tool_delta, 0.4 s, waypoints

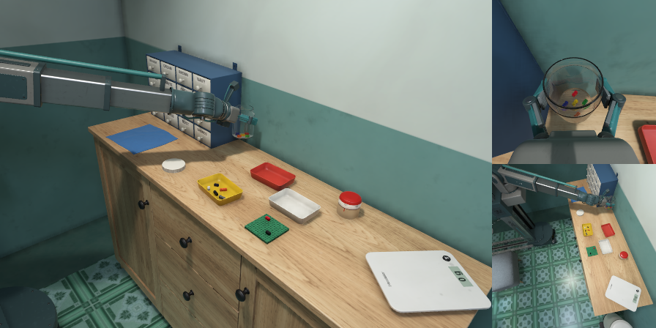R 19 485 1204, 59 43 68, 75 0 -66, 78. Camera 613, 2 49 87, 100 -4 0

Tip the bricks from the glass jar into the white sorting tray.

R498515493500499500490
